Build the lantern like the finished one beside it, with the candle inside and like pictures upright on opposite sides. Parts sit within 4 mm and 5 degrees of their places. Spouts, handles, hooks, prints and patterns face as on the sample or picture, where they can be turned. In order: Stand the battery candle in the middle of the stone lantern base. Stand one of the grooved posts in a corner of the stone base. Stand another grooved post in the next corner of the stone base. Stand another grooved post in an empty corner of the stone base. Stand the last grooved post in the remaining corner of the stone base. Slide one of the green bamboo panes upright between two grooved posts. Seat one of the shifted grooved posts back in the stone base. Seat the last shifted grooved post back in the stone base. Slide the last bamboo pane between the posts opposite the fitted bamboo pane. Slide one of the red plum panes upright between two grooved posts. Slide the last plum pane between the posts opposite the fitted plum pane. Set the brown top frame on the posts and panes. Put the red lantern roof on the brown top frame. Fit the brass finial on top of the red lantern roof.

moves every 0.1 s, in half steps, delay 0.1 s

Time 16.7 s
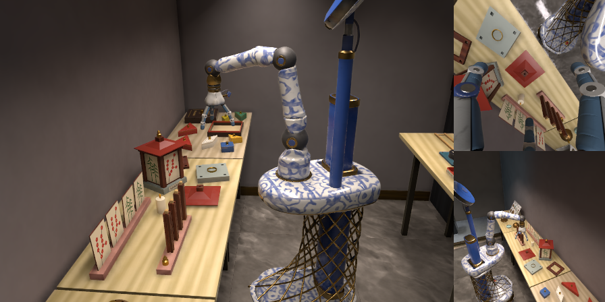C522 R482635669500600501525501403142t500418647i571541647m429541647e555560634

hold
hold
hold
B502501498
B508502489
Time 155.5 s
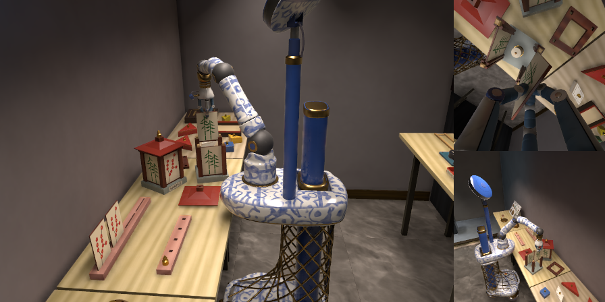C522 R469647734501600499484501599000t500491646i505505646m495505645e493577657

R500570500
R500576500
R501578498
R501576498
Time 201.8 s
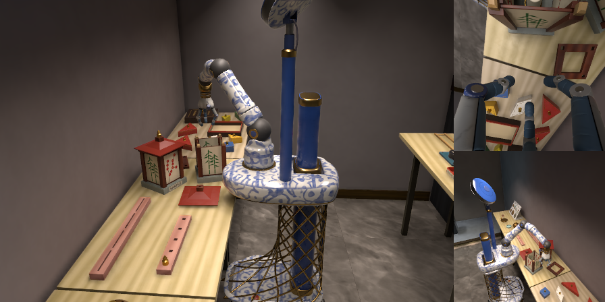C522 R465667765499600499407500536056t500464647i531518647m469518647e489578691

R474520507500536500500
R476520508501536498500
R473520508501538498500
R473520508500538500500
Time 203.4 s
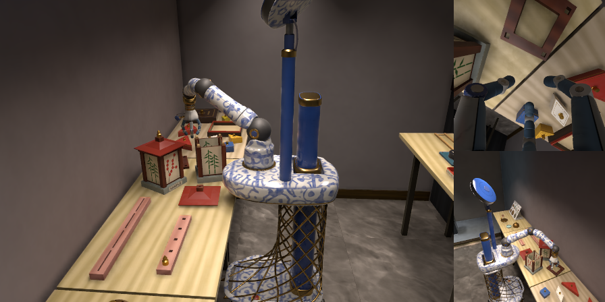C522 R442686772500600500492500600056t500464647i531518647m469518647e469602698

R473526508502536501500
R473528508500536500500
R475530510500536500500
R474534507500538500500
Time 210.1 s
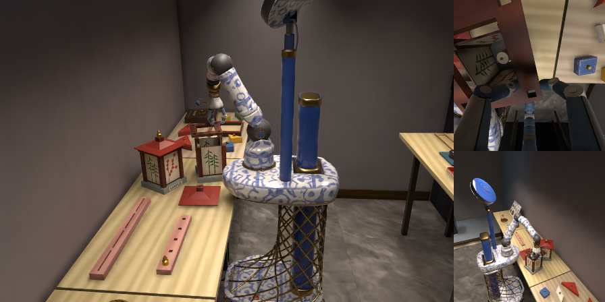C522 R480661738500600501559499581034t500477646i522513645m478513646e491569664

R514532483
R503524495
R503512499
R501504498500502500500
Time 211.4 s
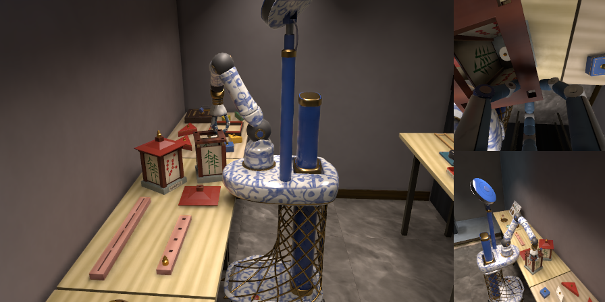C522 R483669735500600497558502581034t500477646i522513645m478513646e492568665

R500516500i467478476m534477474
R500516500
R500516500
R500510500
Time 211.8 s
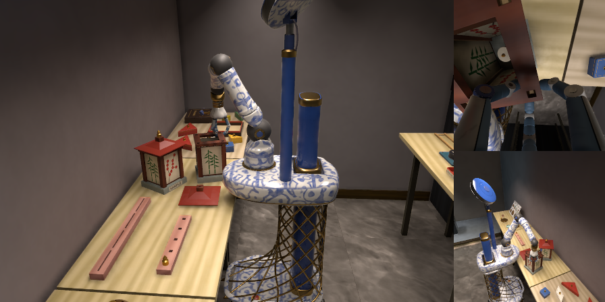C522 R483673735500600497558503581034t500477646i522513645m478513645e491569666

R500504500
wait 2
R501500498
R502500497
R503500495
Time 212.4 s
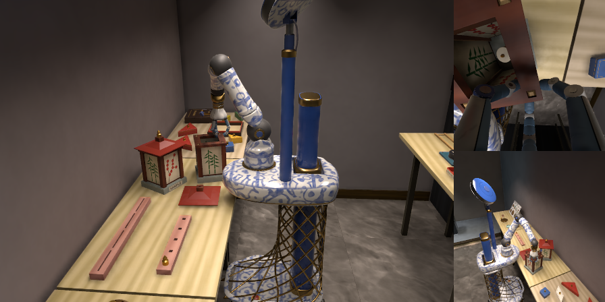C522 R483674735499600497558503581034t500477646i522513645m478513645e490570667

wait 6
Rt500516493i482487491m519487490
Rt500501500i499500500m501500500
Rt500499500i501500500m499500500
Rt500499500i501501500m499501500
Rt500498500i501500500m499500500
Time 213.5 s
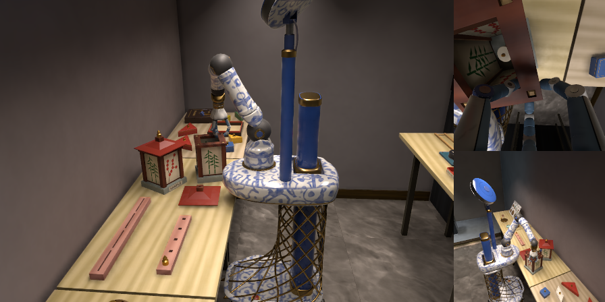C522 R484674734499600497558503581039t500474647i524515646m475514646e491569666

Rt500498500i502501500m499501500
Rt500493500i505502500m496502500
Rt500493499i506503500m495503500
Rt500495500i504501501m497502501
Rt500499500i501500500
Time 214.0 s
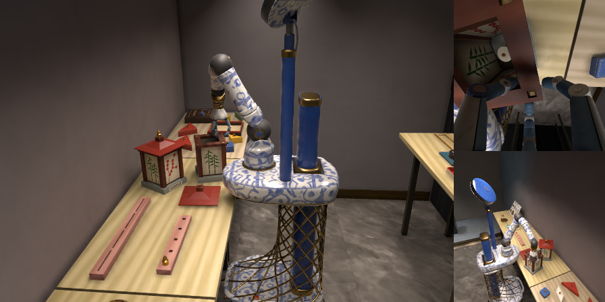C522 R484674734499600497558503581050t500467646i528517646m472516646e491569666

Ri500499500
Ri499500500
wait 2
R500484500
R500468500
R500458500
R500454500
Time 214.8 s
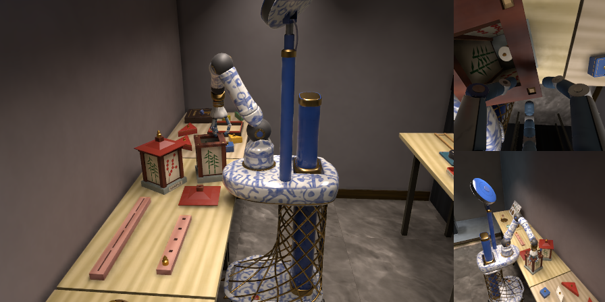C522 R484670734499600497558503581050t500467646i528517646m471517647e493568665

R500460500
R500470500
R500484500
R500494500
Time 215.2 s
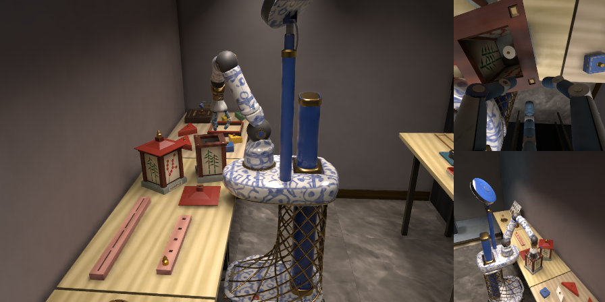C522 R484662734499600497558503581050t500467646i528517646m471517647e497566663

hold
hold
B500501500
B497506500
B493515500
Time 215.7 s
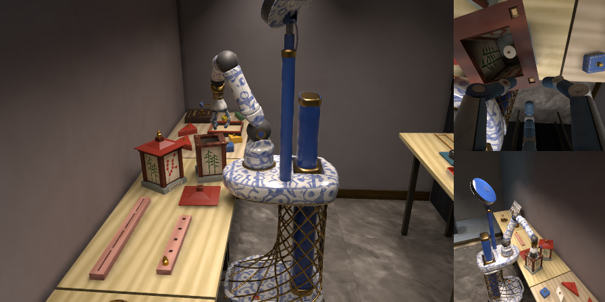C522 R484661734499600497558503581050t500467646i528517646m471517647e497566662

B491523500
B491524500
B493518500
hold
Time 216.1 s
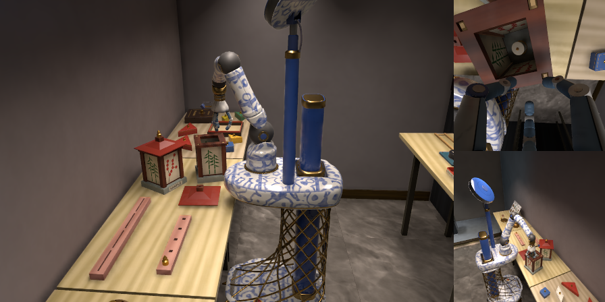C522 R486661725499600497558503581050t500467646i528517646m471517647e500566654

hold
hold
hold
hold
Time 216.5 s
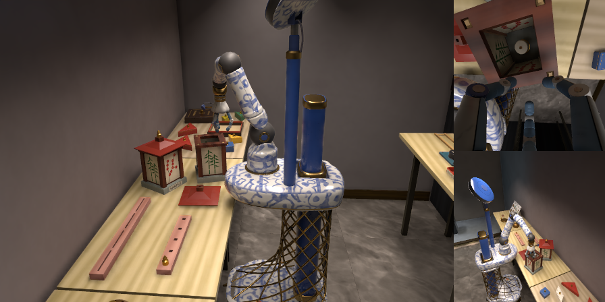C522 R487661724499600497558503581050t500467646i528517646m471517647e500566652

hold
R498498499t500499500i501500500
R495486489500494500500t500498500i502501500m499501499
R491476477500486500500
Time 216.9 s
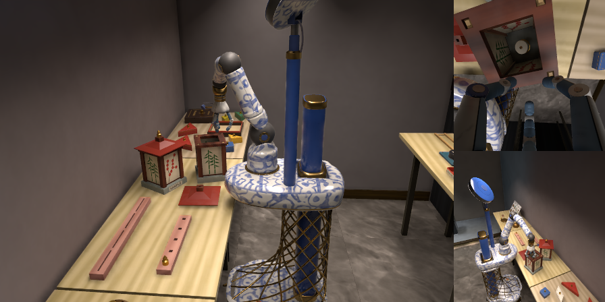C522 R487661723499600497558503581050t500467646i528517646m471517647e500566652

R486478460500476500500
R479488445502470501500m499500500
R474496437502464501500
R475502433500462500500e553488482
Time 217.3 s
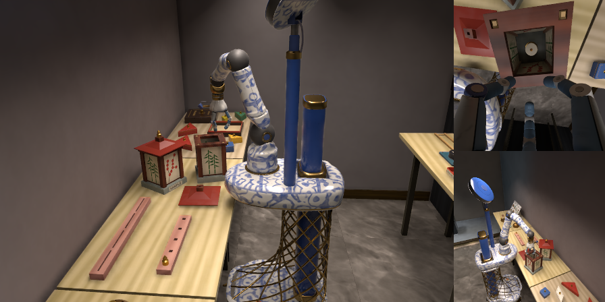C522 R483657715499600498544502590054t500465646i530518646m470518646e510562647

R475506433500462500500e530494472
R473506432500462500500
R473508432500462500500
R472510434499462502500
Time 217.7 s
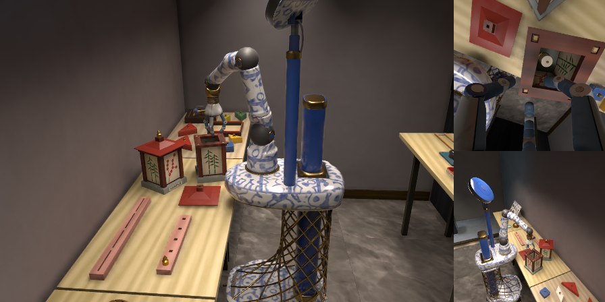C522 R478658701500600499517501598054t500465646i530518646m470517646e517560640

R474512435499462502500
R474512435500462500500
R475514433500462500500
R475518433500464500500
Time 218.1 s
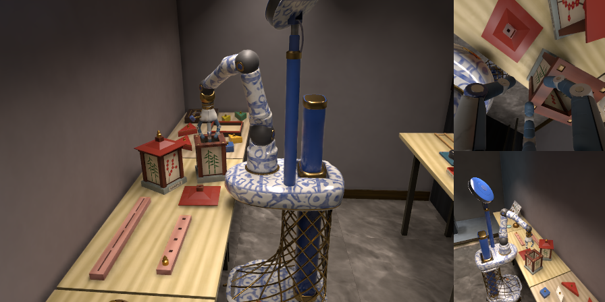C522 R471661687500600499488501599054t500465646i530518646m470517646e517561631

R475524436500464500500e513500494
R474532435499462502500
R474544437499462502500
R476554439500464500500
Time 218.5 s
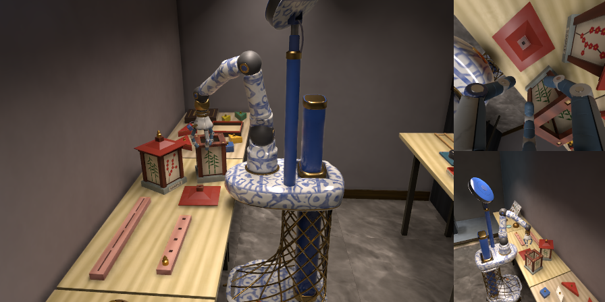C522 R466666672500600500461500592054t500465646i530518646m470517646e520562628

R478564447500470500500
R481570456499476502500
R486576467499480502500
R489580476499486502500e428530474
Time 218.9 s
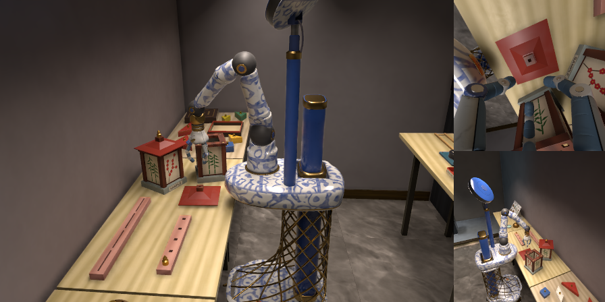C522 R461680661500600500441500581054t500465646i530518646m470517646e513563629

R494582487499492502500e425534479
R498582492499494502500
R499568497
R501548503
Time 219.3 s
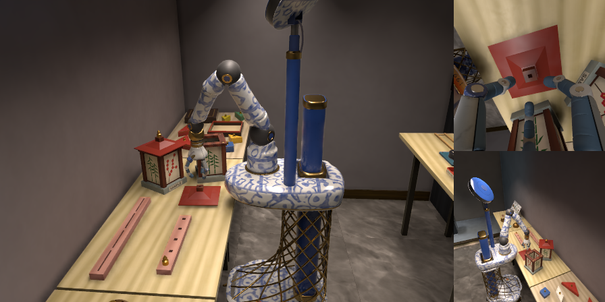C522 R459698656500600500434500575054t500465646i530518646m470517646e497570624

R501526503
R502512501
hold
R500500500
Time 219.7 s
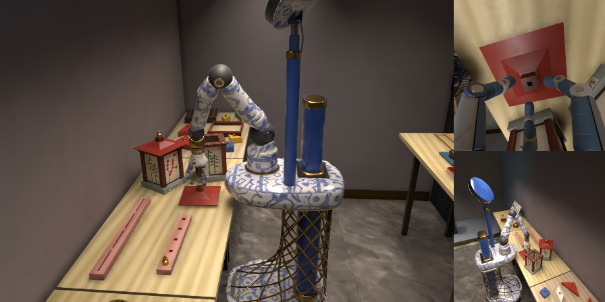C522 R459705656500600500434500575054t500465646i530518646m470517646e490574626

R499500502500500500500
hold
R500500500
hold
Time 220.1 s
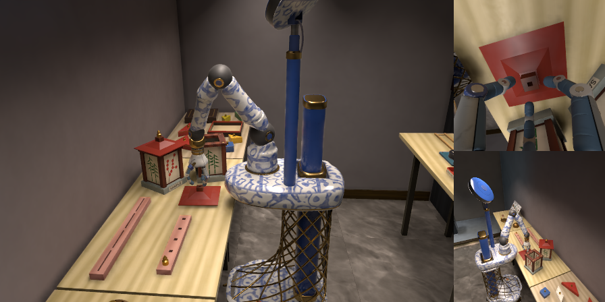C522 R459705656500600500434500575054t500465646i530518646m470517646e490574626

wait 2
R500516500
R501532498
R501534498
R501528498
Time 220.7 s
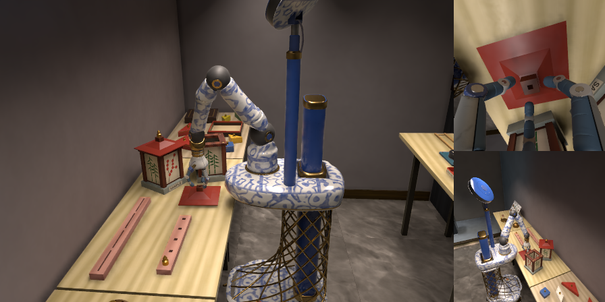C522 R459709656500600500434500575054t500465646i530518646m470517646e487575626

R500516500500500500500
R500506500
hold
Rt500502500i498499500m502499500
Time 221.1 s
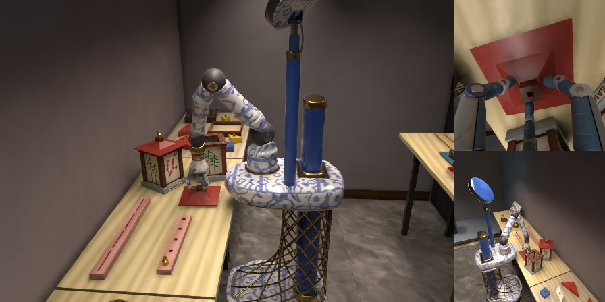C522 R459713656500600500434500575054t500465646i530518646m470517646e483578628

Rt500508500i494496500m507496500
Rt500511500i490494500m510494500
Rt500511500i490494500m510494500
Rt500510500i490494500m509495500
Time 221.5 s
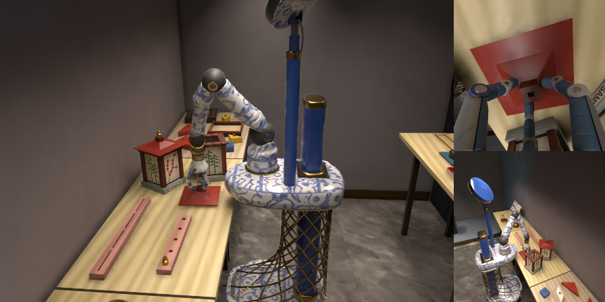C522 R459713656500600500434500575042t500472646i526515646m475514646e483578628

Rt500503498i497498498m504498498
Rt500511494i487492493m514492492
Rt500519490i478487486m523486485
Rt500515493i482490490m518489490
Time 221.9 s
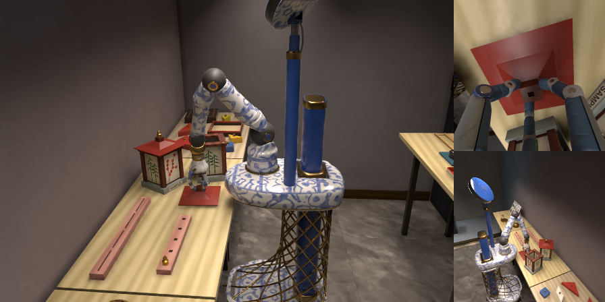C522 R459713656500600500434500575034t500475646i521513646m478513646e483578628

Rt500514494i484490492m517490492
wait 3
R500488500m516489491
R500480500
R502484501
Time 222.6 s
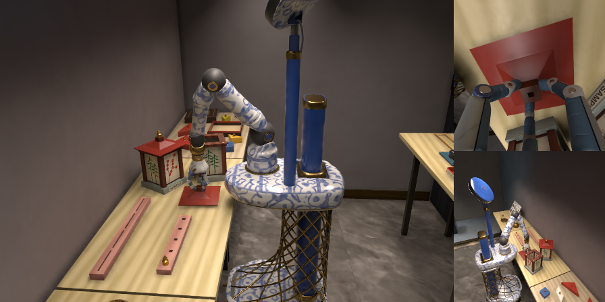C522 R459712656500600500434500575033t500476646i521512646m479513646e484577628

R502490501t500515493i483489491m518488490
Rt500517492i481488489m520487488
Rt500519491i478486487m522485486
Rt500520490i477486486m523484485
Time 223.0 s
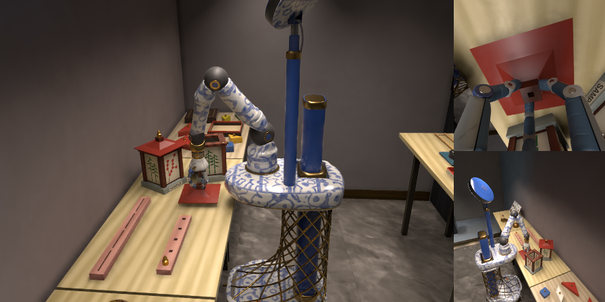C522 R459710656500600500434500575032t500476646i521512646m479512646e486576627

R502500501m523485486
R507502500e500496514
R514504500500502500500e501490534
R519504500e505486551
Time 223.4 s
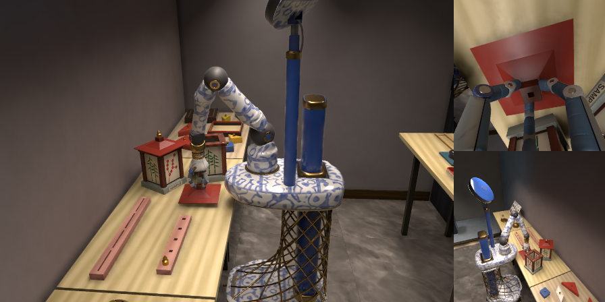C522 R460711656500600500434500575032t500476646i520513645m479512646e486576628

R521504502e508486560
R516502501t500520491i478485487m523484486e510488564
Re509492559
R494494501e507494548
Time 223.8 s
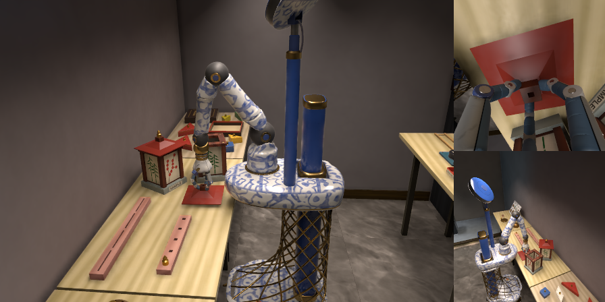C522 R464712656500600500435500576032t500476646i520513646m479512646e487573641

R486492500e506496538
R481490497500498500500e506498530
R479488498e506498523
R486488500
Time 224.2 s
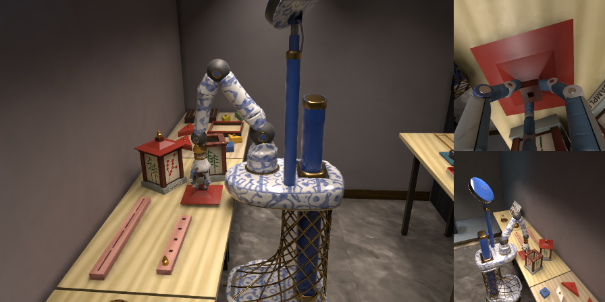C522 R461711656500600500434500575032t500476646i520512646m479512646e488572649

R493492500499500502500
hold
hold
R500474500i478484486
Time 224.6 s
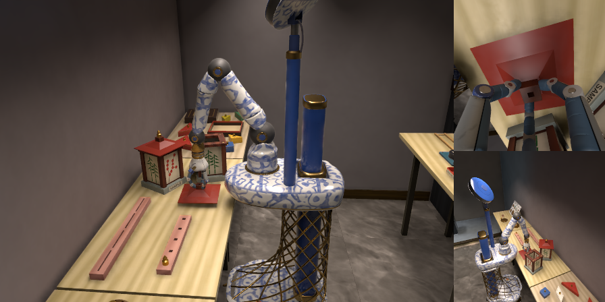C522 R459710656499600500434500575032t500476646i520512646m479512646e489571651

R500446500
R501418503
R502402504
R502392508
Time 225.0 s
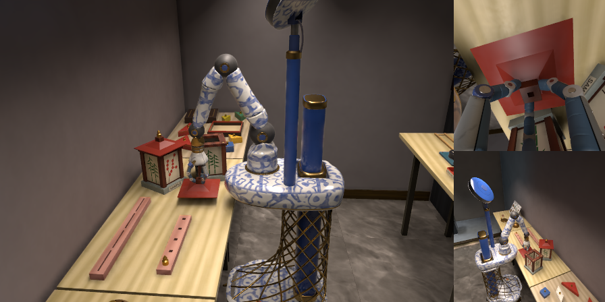C522 R459700656499600500434500575032t500476646i521512645m479512646e499566649

R502390511499498497500
R502388516
R503392521500498500500
R505394529500496500500
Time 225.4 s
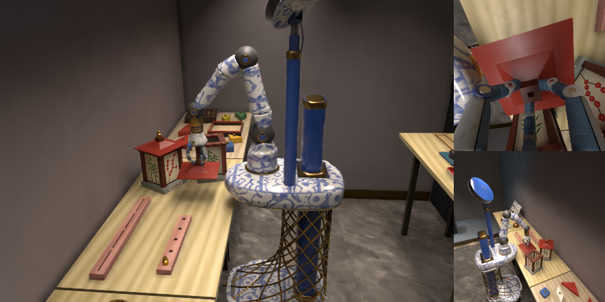C522 R460676659500600500434500575032t500476646i521512645m479512646e520559648

R505396539500496500500
R507406555501494498500
R512418568501494498500i479485487m522483486
R516438585501492498500
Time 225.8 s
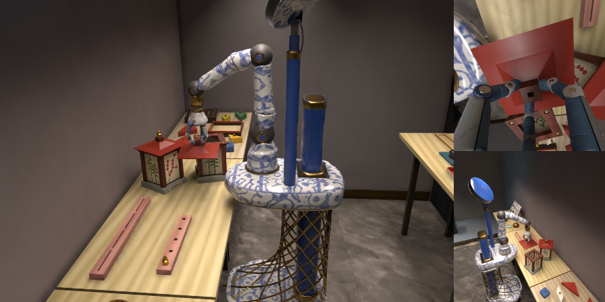C522 R462655667499600500431500572032t500476646i521512645m479512646e533558648

R519462599501490498500
R519484606501490498500
R519498609500490500500
R519506609502490501500
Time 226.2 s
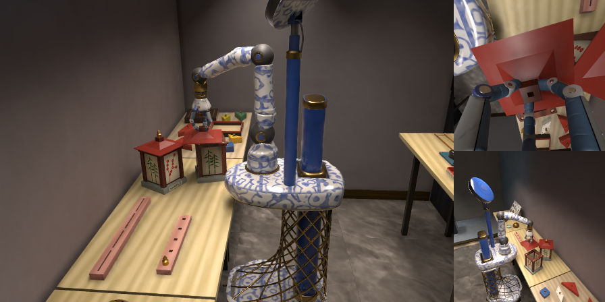C522 R466646687500600500426501568032t500476646i521512645m479511646e533558649

R519512606503490499500
R517520598503490499500
R516526585503492499500
R511530553
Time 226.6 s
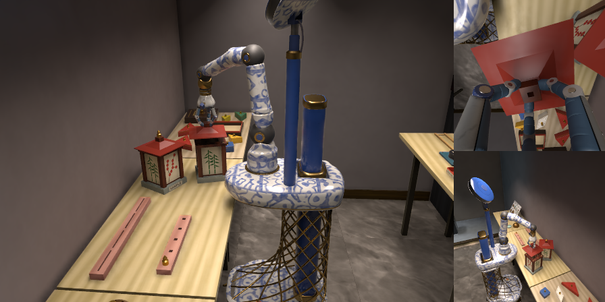C522 R470649709500600499421501562032t500476646i521512645m479511645e523559654

R505532525503498499500
R501524506
R501510503
hold
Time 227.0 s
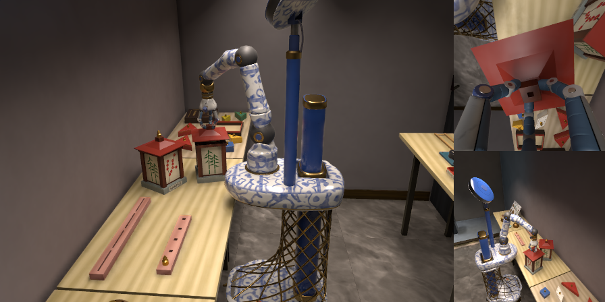C522 R472655717501600500420501560032t500476646i521512645m479511645e518561658

R500498500
hold
Rt500521489i479484487
R500498500
hold
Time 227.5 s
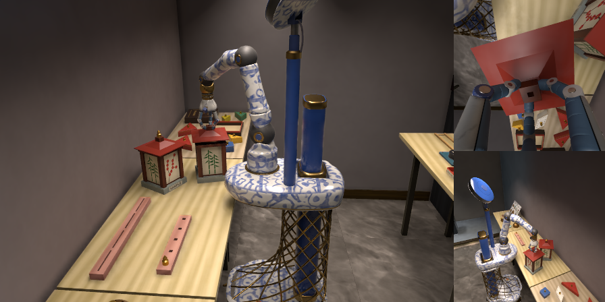C522 R472656717501600501420500560032t500475646i521512645m479511645e517561658

hold
hold
R502504501500498500500
R502510501498498499500
R502514501498498499500
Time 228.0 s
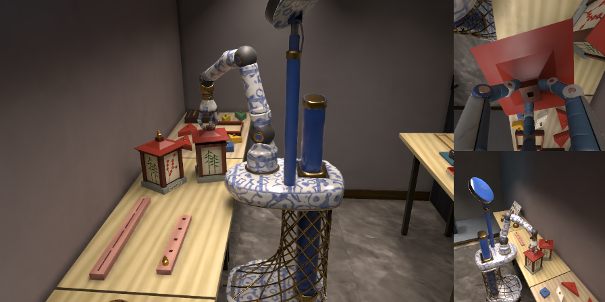C522 R472657717501600500420500560032t500475646i521512645m479511645e517561658

R500514500
R501514498
R500514500
R500508500
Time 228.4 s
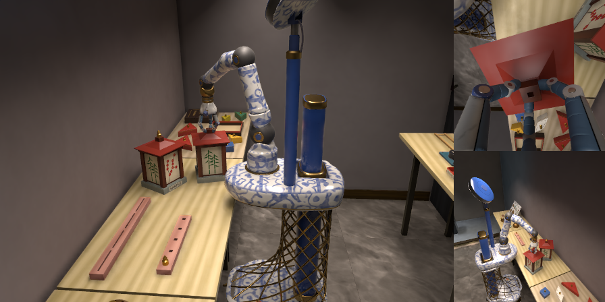C522 R472661717501600500419501559032t500475646i521512645m479511645e515561659

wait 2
R500502500t500516493i484488491m516487491
Rt500506498i495496498m506495498
Rt500499500i501500500m499500500
Rt500499500i501501500m499501500
Rt500499500i501501500m499501500
Rt500498500i502501500m498501500
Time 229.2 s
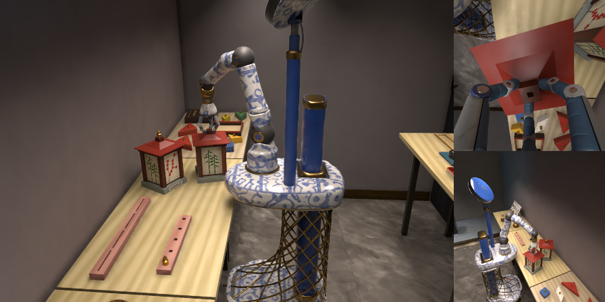C522 R472662717501600500419501559036t500473646i522513646m478512646e515561659

R500500500t500497500i503501500m497502500
Rt500497500i503501500
Ri503502500m497502500
hold
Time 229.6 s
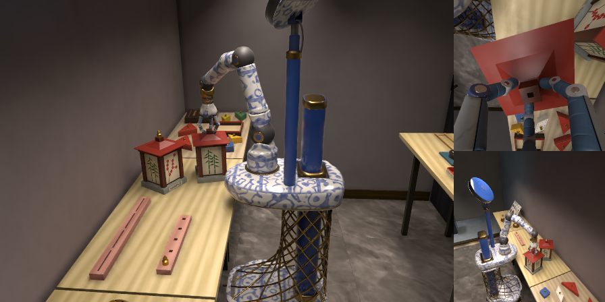C522 R472662717501600500419501559043t500470646i525514646m475514646e515561659

Rt500499501i502502501
Rm499501501
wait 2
Rt500499500
R500496500
R500476500
R501454496
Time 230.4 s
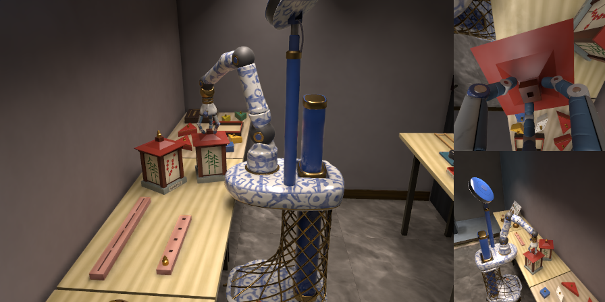C522 R472661717501600500419501559048t500468647i527516647m473516647e515561659

R495438475
R490434450t500504500i498498500m503498500
R486456424t500504499i497498499m504498499
R484484405t500511496i488493495m513493495
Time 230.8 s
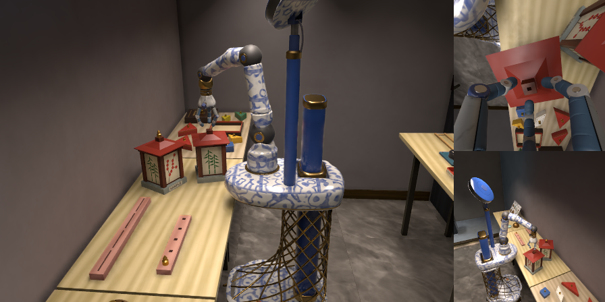C522 R470648710501600500419500559045t500470647i527515647m474515647e522559655

R482506397t500501500i499500500m501499500
R482520397t500507498i492495497m508495497
R482526397t500497502i503502503m496502503
R481528399m497502502
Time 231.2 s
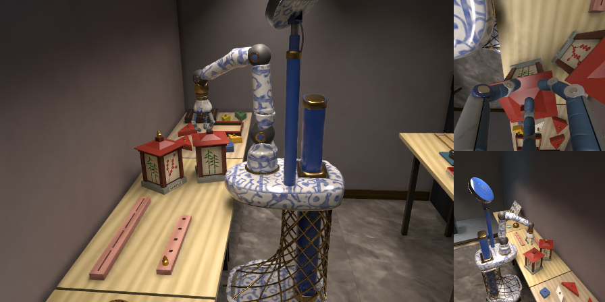C522 R466650687501600501419500559030t500476645i520511644m481511645e531558650

R482530400m495503502
R482530400
R482530400
R481530399
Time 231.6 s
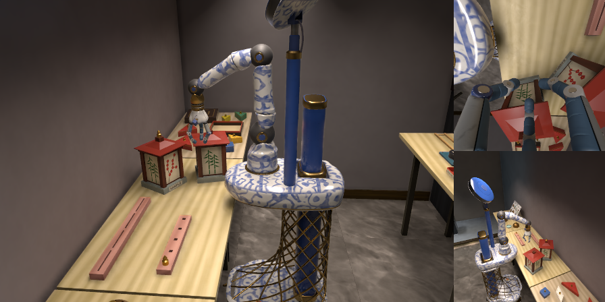C522 R462656666501600501419501559038t500473647i523513647m477513647e533558648

R481530399
R482532400
R481530401
R481530401
